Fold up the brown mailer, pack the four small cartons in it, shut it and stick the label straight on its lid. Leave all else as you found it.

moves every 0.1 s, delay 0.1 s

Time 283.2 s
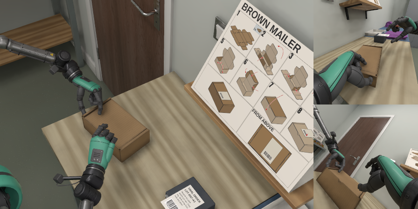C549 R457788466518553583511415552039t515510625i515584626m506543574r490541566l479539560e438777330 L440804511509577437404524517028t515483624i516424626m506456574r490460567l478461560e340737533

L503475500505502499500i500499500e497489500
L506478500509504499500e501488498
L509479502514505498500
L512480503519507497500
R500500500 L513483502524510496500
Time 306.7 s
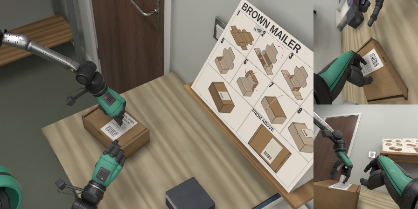C549 R466790456525529592542411517011t515528624i515566626m507543574r490540566l478539559e407800334 L460801498499595532423479560026t515481625i515424625m506456575r490460566l479461559e367720515

R510493487 L499509499
R504497495 L498508501
hold
hold
hold
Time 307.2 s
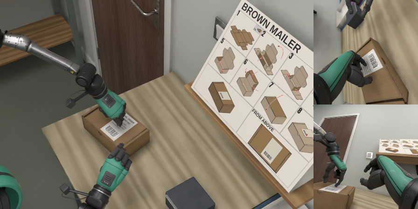C549 R469788453525529592542411516011t515528624i515566626m507543574r490540566l478539559e409798331 L460801498500595531423481560024t515481625i514427625m506456575r490460566l479461559e367720515

hold
Li501498501
hold
L498501502
L498493502i501497501
L492488495
L484486485i501500500
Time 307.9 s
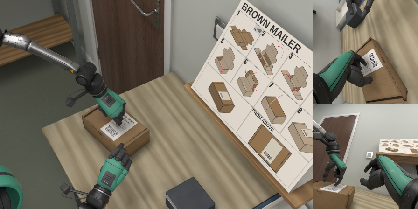C549 R469788453525529592542411517011t515528624i515566626m507543574r490540566l478539559e408798331 L460800498499595531423479560026t515481625i515424626m506456575r490460566l479461559e367720515

L481497482i500501500
L486509486
L492516492i499501499
L497515497
L499510500
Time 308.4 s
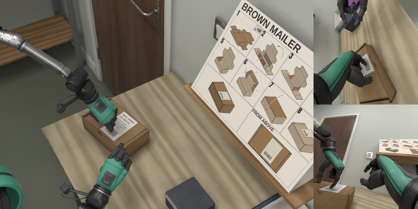C549 R469788453525529592542411516011t515528624i515566626m507543574r490540566l478539559e408798331 L453801492499595532423479560025t515481625i515426625m506456575r490460566l479461559e364714515

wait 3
Li501497501
hold
hold
R499500500 Li501496502
R498499499 L499506501i500496502
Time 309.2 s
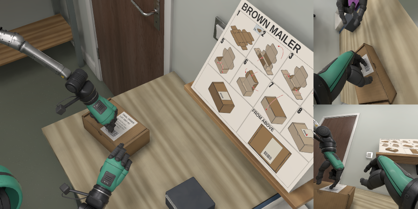C549 R469788453525529592542411516011t515528624i515566626m507543574r490540566l478539559e408798331 L453802491500595531423480560024t515481625i515427625m506456575r490460566l479461559e364715515

hold
Li500495501
Li500494501
Rt500499500i500501500 Lt500499500
Rt500493500i500506500 L498499502t500504500i501488500
Rt500488500i500512500 L497489503t500510500i501480500
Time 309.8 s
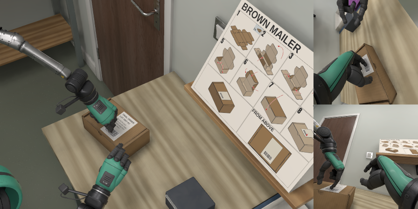C549 R468788453525529592542411516012t515528624i515566626m507544574r490540566l478539559e408798331 L453802491500595531423480560024t515481625i515428626m506456575r490460566l479461559e364715515

Rt500484500i500516500 L494479506500500500500t500514500i501475498
Rt500487500i500513500 L488473511499500498500t500511500i500489499
L476474521497500496500i499500500
L465475531494500494500i499506501
L453477542492500492500
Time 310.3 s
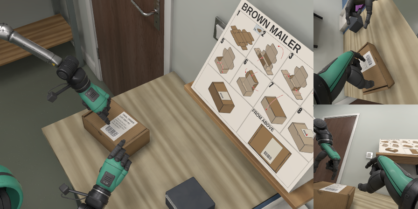C549 R468788453525529592542411516039t515510624i515584626m507544574r490540566l478539559e408798331 L444790499505596528422486561048t515495625i515408626m506456575r490460566l479461559e348711522

L444478549491500490500
L456484538493500492500
L478492518
hold
L502501499
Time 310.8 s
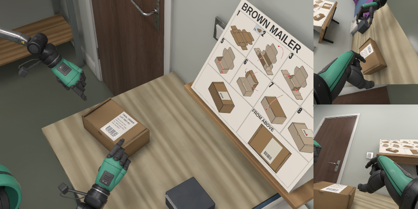C549 R468788453525529592542411517039t515509624i515584626m507544574r490540566l478539559e408798331 L428783513515597519422500562047t515496625i515410626m506456575r490460566l479461559e322718531

hold
hold
hold
R498499501 L499500501
L499500501
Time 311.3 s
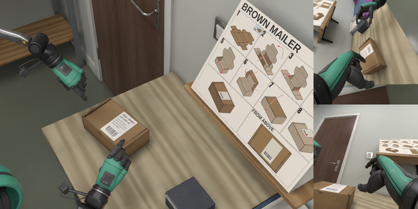C549 R468788453525529592542411517039t515509624i515584626m507544574r490540566l478539559e408798331 L428783514515597519421500562047t515496625i515410626m506456575r490460566l479461559e323718531

hold
hold
hold
hold
hold
